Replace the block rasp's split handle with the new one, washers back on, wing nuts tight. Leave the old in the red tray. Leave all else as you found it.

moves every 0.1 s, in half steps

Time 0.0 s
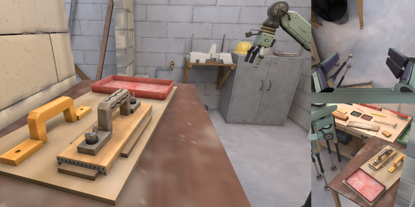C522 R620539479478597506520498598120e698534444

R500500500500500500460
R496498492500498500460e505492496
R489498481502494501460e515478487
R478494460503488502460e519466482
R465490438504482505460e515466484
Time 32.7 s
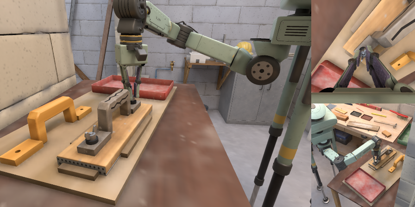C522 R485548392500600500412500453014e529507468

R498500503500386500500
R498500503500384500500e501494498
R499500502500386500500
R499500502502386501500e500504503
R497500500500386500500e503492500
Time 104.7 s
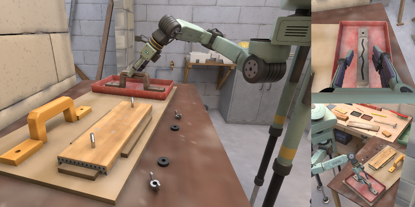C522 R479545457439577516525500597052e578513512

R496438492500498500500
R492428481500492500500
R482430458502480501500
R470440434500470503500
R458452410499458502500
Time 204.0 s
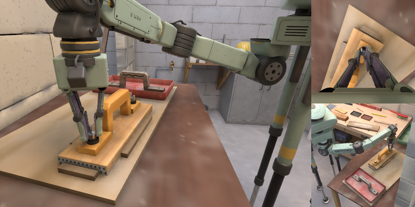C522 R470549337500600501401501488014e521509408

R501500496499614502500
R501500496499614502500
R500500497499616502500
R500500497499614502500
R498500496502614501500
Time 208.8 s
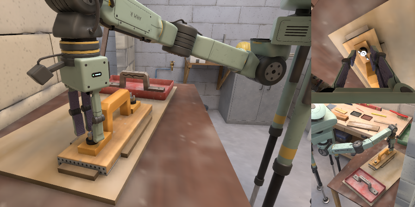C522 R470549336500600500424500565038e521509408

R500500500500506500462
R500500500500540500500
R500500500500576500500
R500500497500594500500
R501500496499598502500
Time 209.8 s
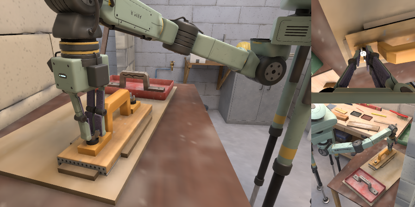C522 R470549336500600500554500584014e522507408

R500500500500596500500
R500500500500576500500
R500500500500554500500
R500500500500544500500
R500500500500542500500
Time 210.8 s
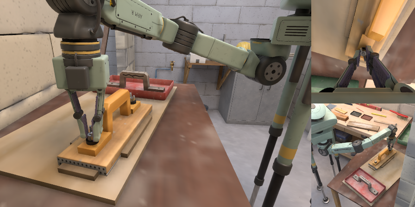C522 R470549336499600500600501507014e522506409

hold
R500500500500494500500
hold
hold
hold
hold
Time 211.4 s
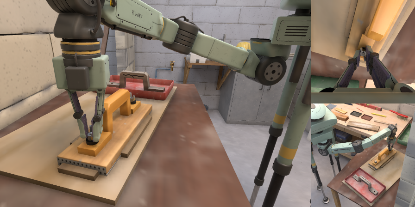C522 R470549336499600500600501509014e522506409

R500500500500500500520
hold
hold
hold
hold
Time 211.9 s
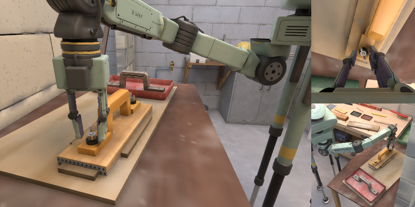C522 R470549336499600500600501509034e522506409

hold
R500498500
R500492500
R500478500
R500464500
R505450504499498502500
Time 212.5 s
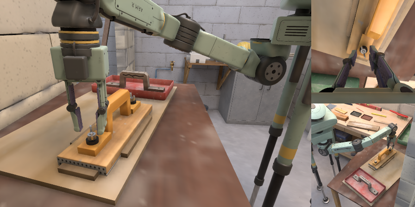C522 R470544336499600500600501509034e523504407

R510436510498494503500
R520426526495486509540
R534422541494478518540
R545426557492470524540
R556434565491464528540e512468635
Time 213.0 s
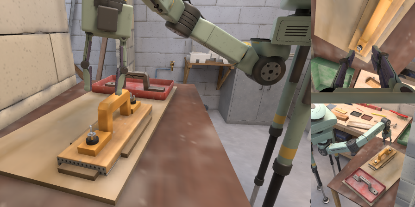C522 R478525346485599493595516526051e525493424

R562438573493462532540e516488641
R566442578495460536540e521498637
R565450580496460538540e521516624
R569456584500458540540e526528624
R566466581501462538538e533528614
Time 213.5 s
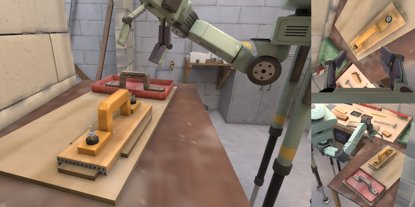C522 R495511367457588479568547556095e530494459

R560476574503466535500e539524600
R549486558504474531500e535524580
R532496540504482521500
R517500521503490510500
R507500508
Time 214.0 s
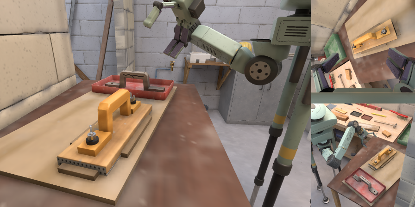C522 R505509378444578472546558567120e538499477

hold
R500500500500500500500
hold
hold
hold
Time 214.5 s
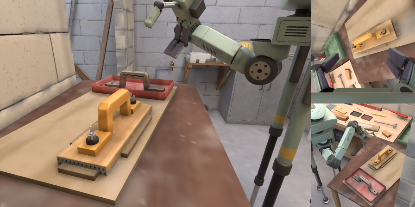C522 R505509378444578472546558567120e538500478

hold
hold
hold
hold
hold
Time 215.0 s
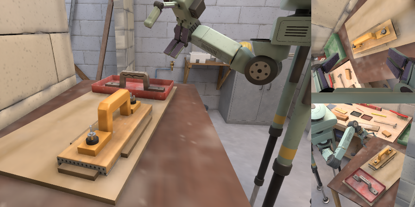C522 R505509378444578472546558567120e538500478

done
